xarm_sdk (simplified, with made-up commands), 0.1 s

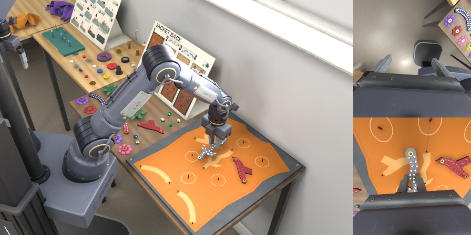R 323 -556 61, 0 1 -100, -50 -87 -1, 20. L 340 300 259, 0 0 -100, 0 -100 0, 110. Base. Camera -645 -695 1086, 71 21 -68, 29 -96 0
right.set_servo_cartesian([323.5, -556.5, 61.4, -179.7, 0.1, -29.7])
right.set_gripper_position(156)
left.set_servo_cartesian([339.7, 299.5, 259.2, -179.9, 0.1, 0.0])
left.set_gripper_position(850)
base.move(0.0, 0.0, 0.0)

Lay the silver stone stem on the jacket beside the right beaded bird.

right.set_servo_cartesian([308.5, -581.9, 52.2, -179.9, -0.1, -35.4])
right.set_gripper_position(1)
left.set_servo_cartesian([339.6, 299.6, 259.2, -179.9, 0.1, 0.0])
base.move(0.0, -0.2, 0.0)
